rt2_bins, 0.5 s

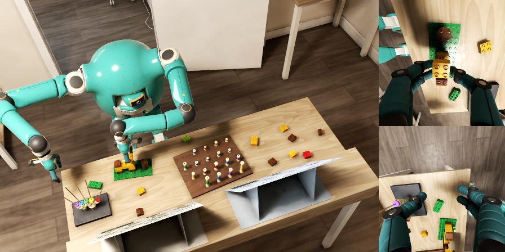R 428 -401 914, 0 0 -100, -100 -1 0, 60, tips 0 -39 145, 12 38 146, -12 38 147. L 412 -76 878, -2 0 -100, 99 -14 -2, 25, tips 0 20 144, 12 -22 146, -12 -22 146. Base. Camera 1446 40 2362, -60 11 -79, 26 96 -6

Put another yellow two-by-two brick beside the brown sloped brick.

0 128 128 128 128 128 128 133 128 128 128 128 128 128 128 128 128 126 110 112 128 127 130 234 128 128 128 128 128 128 128 128 128 128 128 128
